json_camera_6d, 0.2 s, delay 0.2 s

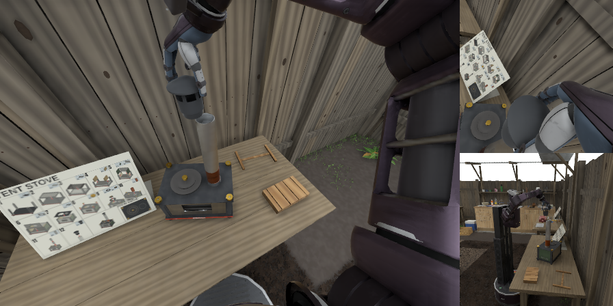R -87 -140 316, -1 70 71, -80 -43 42, 73, tips 12 -3 105, 20 85 105, 6 82 105, -8 36 48, -18 35 43. Base. Head -11 46. Camera 1435, 0 -70 -72
{"arm": {"position": [-0.087, -0.140, 0.316], "rotation": [-0.602, 0.568, -0.560, -0.798, -0.434, 0.418], "gripper": 0.073, "thumb": [0.012, -0.003, 0.105], "index": [0.020, 0.085, 0.105], "middle": [0.006, 0.082, 0.105], "ring": [-0.008, 0.036, 0.048], "little": [-0.018, 0.035, 0.043]}, "base": [0.000, 0.000, 0.000], "head": [-0.200, 0.801]}

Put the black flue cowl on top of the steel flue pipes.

{"arm": {"position": [-0.069, -0.155, 0.373], "rotation": [-0.659, 0.538, -0.525, -0.752, -0.477, 0.456], "gripper": 0.058, "thumb": [0.012, 0.010, 0.106], "index": [0.020, 0.077, 0.106], "middle": [0.006, 0.077, 0.106], "ring": [-0.008, 0.036, 0.047], "little": [-0.018, 0.035, 0.043]}, "base": [0.000, 0.000, 0.000], "head": [-0.201, 0.801]}
